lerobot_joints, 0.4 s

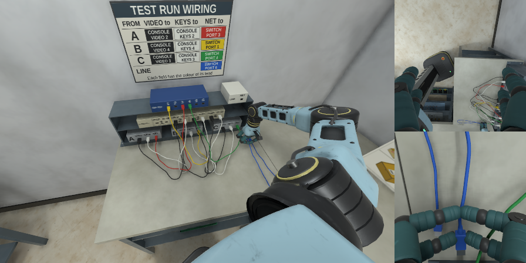R joints 29 82 -56 70 92 -64 -79, 363 -603 25, -3 1 -100, 45 89 -1, 0, tips 19 -5 109, 19 6 109, -19 12 108, -19 -11 107. L joints 148 17 -146 40 -33 115 -17, 500 276 574, 0 0 -100, 91 -43 0, 112, tips 19 66 131, 19 -66 131, -19 -66 131, -19 66 131. Torso joints 764. Base. Head -38 45. Camera 118 -52 646, 56 -44 -71, -62 -79 0
{"right_j1.pos": 29.3, "right_j2.pos": 81.9, "right_j3.pos": -56.2, "right_j4.pos": 69.7, "right_j5.pos": 92.5, "right_j6.pos": -64.3, "right_j7.pos": -78.7, "right_grip.pos": 0, "right_thumb_x.pos": 18.6, "right_thumb_y.pos": -5.2, "right_thumb_z.pos": 109.1, "right_index_x.pos": 18.6, "right_index_y.pos": 6.0, "right_index_z.pos": 108.9, "right_middle_x.pos": -18.6, "right_middle_y.pos": 12.2, "right_middle_z.pos": 107.7, "right_ring_x.pos": -18.6, "right_ring_y.pos": -11.4, "right_ring_z.pos": 106.8, "left_j1.pos": 147.7, "left_j2.pos": 16.8, "left_j3.pos": -145.8, "left_j4.pos": 40.0, "left_j5.pos": -33.4, "left_j6.pos": 115.0, "left_j7.pos": -17.1, "left_grip.pos": 100, "left_thumb_x.pos": 18.6, "left_thumb_y.pos": 66.1, "left_thumb_z.pos": 131.1, "left_index_x.pos": 18.6, "left_index_y.pos": -66.1, "left_index_z.pos": 131.0, "left_middle_x.pos": -18.6, "left_middle_y.pos": -66.1, "left_middle_z.pos": 131.0, "left_ring_x.pos": -18.6, "left_ring_y.pos": 66.1, "left_ring_z.pos": 131.0, "t1.pos": 763.9, "forward.pos": 0.0, "left.pos": 0.0, "turn_left.pos": 0.0, "pan.pos": -38.1, "tilt.pos": 45.0}

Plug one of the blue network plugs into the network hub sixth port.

{"right_j1.pos": 33.8, "right_j2.pos": 92.7, "right_j3.pos": -50.6, "right_j4.pos": 80.0, "right_j5.pos": 95.4, "right_j6.pos": -75.9, "right_j7.pos": -76.1, "right_grip.pos": 0, "right_thumb_x.pos": 18.6, "right_thumb_y.pos": 6.6, "right_thumb_z.pos": 98.3, "right_index_x.pos": 18.6, "right_index_y.pos": -12.0, "right_index_z.pos": 91.8, "right_middle_x.pos": -18.6, "right_middle_y.pos": -3.3, "right_middle_z.pos": 94.8, "right_ring_x.pos": -18.6, "right_ring_y.pos": 3.5, "right_ring_z.pos": 94.8, "left_j1.pos": 147.7, "left_j2.pos": 16.8, "left_j3.pos": -145.8, "left_j4.pos": 40.0, "left_j5.pos": -33.4, "left_j6.pos": 115.0, "left_j7.pos": -17.1, "left_grip.pos": 100, "left_thumb_x.pos": 18.6, "left_thumb_y.pos": 66.1, "left_thumb_z.pos": 131.1, "left_index_x.pos": 18.6, "left_index_y.pos": -66.1, "left_index_z.pos": 131.0, "left_middle_x.pos": -18.6, "left_middle_y.pos": -66.1, "left_middle_z.pos": 131.0, "left_ring_x.pos": -18.6, "left_ring_y.pos": 66.1, "left_ring_z.pos": 131.0, "t1.pos": 764.0, "forward.pos": 0.2, "left.pos": -0.1, "turn_left.pos": 0.0, "pan.pos": -38.0, "tilt.pos": 44.9}
